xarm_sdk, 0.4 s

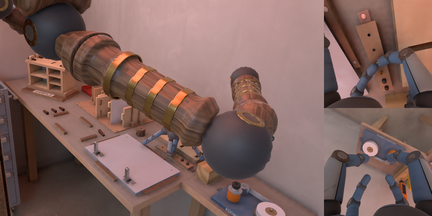R 621 -486 292, 28 -13 -95, 37 93 -1, 65, tips 0 -43 179, 43 0 179, 0 43 179, -43 0 179. L 736 -33 20, 0 0 -100, 87 50 0, 4, tips 0 11 163, 146 0 158, 0 -12 163, -146 0 157. Base. Camera -194 -890 822, 63 66 -41, 75 -66 10
right.set_servo_cartesian([621.3, -485.5, 292.1, -179.3, 18.0, 158.3])
right.set_gripper_position(285)
right.move_thumb(0.0, -42.5, 179.0)
right.move_index(42.6, 0.0, 178.7)
right.move_middle(0.0, 42.6, 178.7)
right.move_ring(-42.6, 0.0, 178.7)
left.set_servo_cartesian([736.3, -32.5, 19.9, 179.9, 0.0, 119.7])
left.set_gripper_position(16)
left.move_thumb(0.0, 11.4, 162.6)
left.move_index(146.1, 0.0, 157.6)
left.move_middle(0.1, -11.8, 163.2)
left.move_ring(-146.0, 0.3, 157.2)
base.move(0.0, 0.0, 0.0)

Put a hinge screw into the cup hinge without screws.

right.set_servo_cartesian([621.3, -485.6, 292.1, -179.3, 18.0, 158.3])
right.set_gripper_position(286)
right.move_thumb(0.0, -42.3, 179.2)
right.move_index(42.9, 0.0, 178.8)
right.move_middle(0.0, 42.9, 178.8)
right.move_ring(-42.9, 0.0, 178.8)
left.set_servo_cartesian([736.4, -32.9, 22.9, 179.9, 0.0, 119.7])
left.set_gripper_position(2)
left.move_thumb(0.0, 10.5, 161.5)
left.move_index(141.4, 0.0, 161.7)
left.move_middle(0.1, -9.2, 160.9)
left.move_ring(-138.8, 0.3, 163.0)
base.move(0.0, -0.1, 0.0)
